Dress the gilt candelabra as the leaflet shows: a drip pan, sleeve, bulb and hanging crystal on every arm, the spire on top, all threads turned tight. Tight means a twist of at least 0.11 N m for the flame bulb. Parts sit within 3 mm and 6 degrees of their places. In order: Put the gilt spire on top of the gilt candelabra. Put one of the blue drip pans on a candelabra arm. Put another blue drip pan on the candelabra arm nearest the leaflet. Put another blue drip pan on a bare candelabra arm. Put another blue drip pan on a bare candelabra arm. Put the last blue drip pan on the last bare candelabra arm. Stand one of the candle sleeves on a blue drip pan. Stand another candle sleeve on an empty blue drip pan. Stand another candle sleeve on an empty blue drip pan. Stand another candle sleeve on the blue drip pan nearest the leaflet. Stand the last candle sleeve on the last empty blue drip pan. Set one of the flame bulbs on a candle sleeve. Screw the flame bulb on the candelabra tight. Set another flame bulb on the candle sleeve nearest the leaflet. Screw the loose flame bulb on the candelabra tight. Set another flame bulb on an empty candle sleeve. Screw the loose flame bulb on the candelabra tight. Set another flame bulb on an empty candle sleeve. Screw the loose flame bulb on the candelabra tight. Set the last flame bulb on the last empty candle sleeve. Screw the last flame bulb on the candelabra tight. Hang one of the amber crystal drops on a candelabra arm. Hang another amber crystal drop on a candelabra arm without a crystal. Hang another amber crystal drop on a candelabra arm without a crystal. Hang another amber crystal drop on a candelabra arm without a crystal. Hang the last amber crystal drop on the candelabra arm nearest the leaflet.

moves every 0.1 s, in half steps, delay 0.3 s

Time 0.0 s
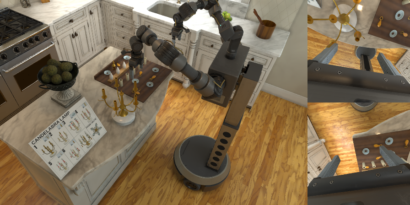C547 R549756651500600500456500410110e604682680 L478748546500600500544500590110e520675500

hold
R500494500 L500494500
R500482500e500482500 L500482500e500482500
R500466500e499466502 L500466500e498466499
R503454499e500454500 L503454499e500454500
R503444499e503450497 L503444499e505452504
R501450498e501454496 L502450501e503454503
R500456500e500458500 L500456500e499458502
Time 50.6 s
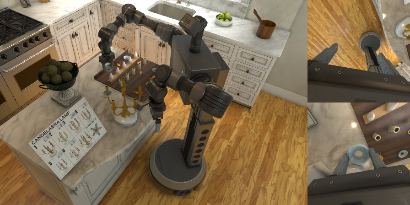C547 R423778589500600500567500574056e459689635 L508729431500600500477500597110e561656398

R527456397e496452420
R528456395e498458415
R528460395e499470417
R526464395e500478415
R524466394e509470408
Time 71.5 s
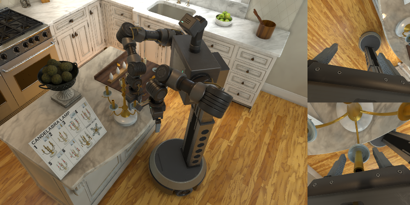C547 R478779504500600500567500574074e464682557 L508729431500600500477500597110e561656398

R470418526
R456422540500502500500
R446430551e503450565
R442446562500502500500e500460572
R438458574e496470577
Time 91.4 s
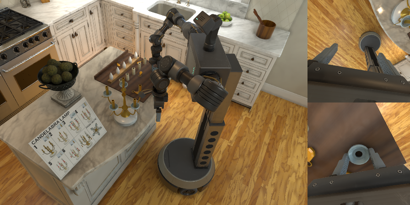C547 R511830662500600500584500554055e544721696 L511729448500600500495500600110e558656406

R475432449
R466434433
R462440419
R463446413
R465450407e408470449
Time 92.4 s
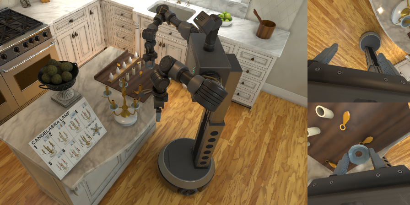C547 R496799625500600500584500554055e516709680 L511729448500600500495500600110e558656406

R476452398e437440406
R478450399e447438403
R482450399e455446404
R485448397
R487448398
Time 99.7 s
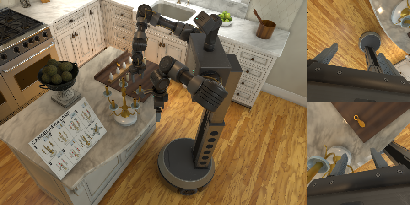C547 R476787579500600499584500555063e487687629 L511729448500600500495500600110e558655406

R481538608
R481536608500500500497
R480536607
R480536607e539548577
R481538608e541546571
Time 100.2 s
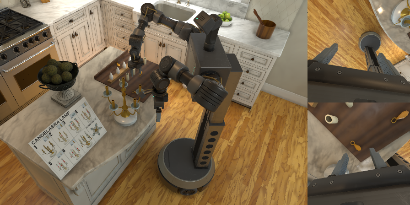C547 R472796604500600500584500555056e494694651 L511729448500600500495500600110e558655406

R480538607502502501496e538538560
R479536603e535540550
R483536598e535538546
R486534582e527526533
R488526566
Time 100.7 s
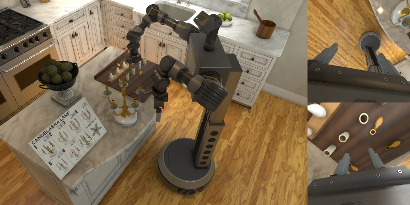C547 R466806632500600500584500554052e504706669 L511729448500600500495500600110e558655406

R491518544
R495510526
R497504509
hold
R500500500
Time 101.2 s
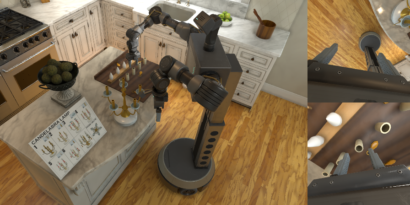C547 R463813648500600500584500554052e508710674 L511729448500600500495500600110e558656406

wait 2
R500504500
R500512500500500500497
R501520498
R501528498
R501536498500500500495
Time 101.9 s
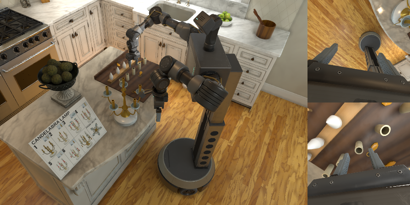C547 R463813648500600500584500554052e508711674 L511729448500600500495500600110e558656406

R502540501500500500490
R502536501
R500530500
R500520500
R500512500
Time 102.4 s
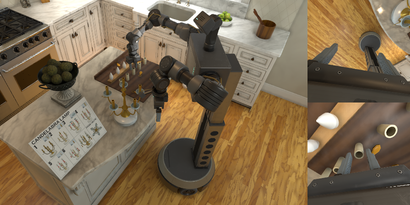C547 R464823648500600500584500554039e506717672 L511729448500600500495500600110e558656406

hold
hold
R500500500500500500481
hold
hold
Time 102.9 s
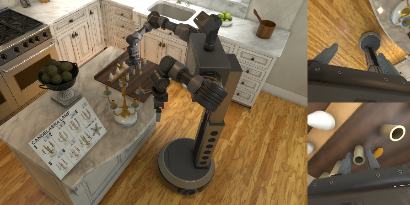C547 R463826648500600500584500554039e506719671 L511729448500600500495500600110e558656406

hold
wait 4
R500494500
R500484500
R501468498
R501454498
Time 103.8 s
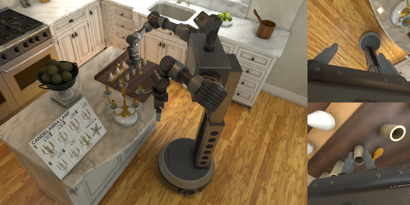C547 R463826648500600500584500554026e506719671 L511729448500600500495500600110e558656406

R500438494e506458506
R499426485
R499418468
R496416450
R493420434
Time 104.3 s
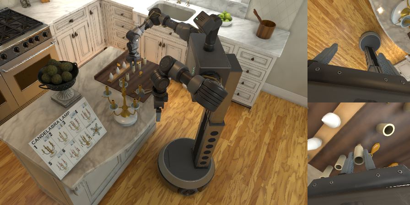C547 R463812647500600500584500554026e508710673 L511729448500600500495500600110e558656406

R492426421
R490430412e469454455
R490432408e467454448
R491436404e467460444
R492438402e468450434
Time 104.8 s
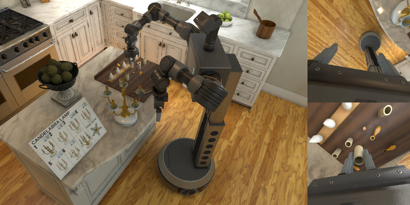C547 R462792629500600500584500554026e503699666 L511729448500600500495500600110e558655406

R489438403e471440426
R489440403e473450425
R492442402e478456424
R492442402e485446416
R490440401e489444411
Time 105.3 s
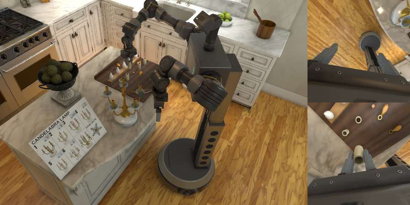C547 R459774601500600500584500554026e495686648 L511729448500600500495500600110e558655406

R489440403e492456414
R492440402e494462413
R492440402e504452404
R490442408e509456408
R491446416e510468417
